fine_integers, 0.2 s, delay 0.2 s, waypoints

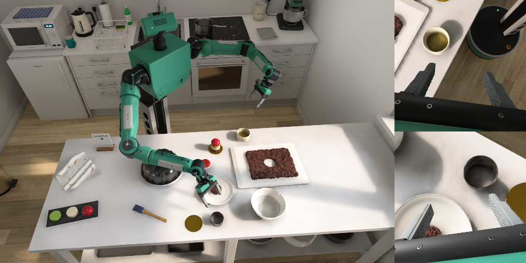R 791 -315 86, 53 2 -85, 3 -100 0, 92. L 547 335 221, -19 -46 -87, -92 40 -1, 80. Base. Camera 1311 -910 1443, -50 47 -73, 71 71 -2
79103,-31518,8598,-30084,-365,-8701,9235,54686,33523,22067,14679,-22435,4049,8022,0,0,0

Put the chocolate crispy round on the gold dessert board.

71964,-22817,7628,-30855,-432,-5622,9235,54731,33598,22027,14648,-22443,4019,8022,-2,-8,2
